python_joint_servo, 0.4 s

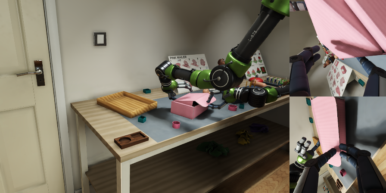R joints -62 -21 100 -100 -53 -75, 406 19 892, 77 13 -62, -61 -11 -78, 6, tips 0 -12 146, 12 12 147, -12 12 147. L joints -1 19 72 28 -79 -128, 573 48 903, -23 -83 -50, 61 28 -75, 92, tips 0 56 145, 12 -53 147, -12 -53 147. Torso joints 698. Base. Camera -146 997 1277, 71 -63 -32, -66 -75 3
right.servo_j([-1.077, -0.367, 1.751, -1.754, -0.924, -1.316])
right.gripper.move(0.006)
right.move_thumb(0.000, -0.012, 0.146)
right.move_index(0.012, 0.012, 0.147)
right.move_middle(-0.012, 0.012, 0.147)
left.servo_j([-0.011, 0.333, 1.262, 0.488, -1.374, -2.230])
left.gripper.move(0.092)
left.move_thumb(0.000, 0.056, 0.145)
left.move_index(0.012, -0.053, 0.147)
left.move_middle(-0.012, -0.053, 0.147)
torso.move(0.698)
base.move(0.000, 0.000, 0.000)

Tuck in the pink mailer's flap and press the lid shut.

right.servo_j([-1.004, -0.349, 1.844, -1.647, -0.842, -1.462])
right.gripper.move(0.005)
right.move_index(0.012, 0.010, 0.147)
right.move_middle(-0.012, 0.010, 0.147)
left.servo_j([-0.012, 0.333, 1.260, 0.488, -1.378, -2.226])
left.gripper.move(0.078)
left.move_thumb(0.000, 0.050, 0.146)
